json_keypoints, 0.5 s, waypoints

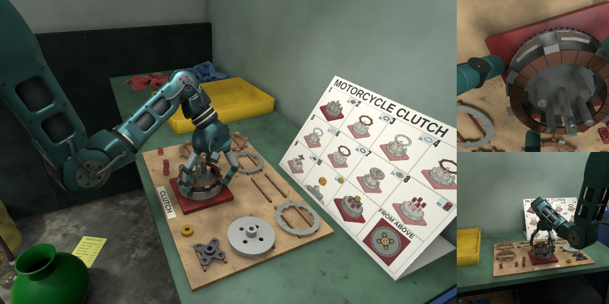R 393 -134 80, -1 0 -100, -13 99 0, 112, tips 0 -38 152, 65 38 153, -69 40 152. Base. Camera -96 -453 546, 73 40 -56, 49 -87 1
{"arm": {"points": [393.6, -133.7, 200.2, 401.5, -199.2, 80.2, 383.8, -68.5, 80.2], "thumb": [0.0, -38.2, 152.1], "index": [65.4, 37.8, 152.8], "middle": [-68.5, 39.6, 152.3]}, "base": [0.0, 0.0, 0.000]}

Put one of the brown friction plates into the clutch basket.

{"arm": {"points": [393.0, -133.6, 192.1, 400.1, -191.7, 72.1, 384.3, -75.8, 72.1], "thumb": [0.0, -37.4, 152.3], "index": [55.7, 32.5, 154.8], "middle": [-60.0, 35.3, 154.8]}}
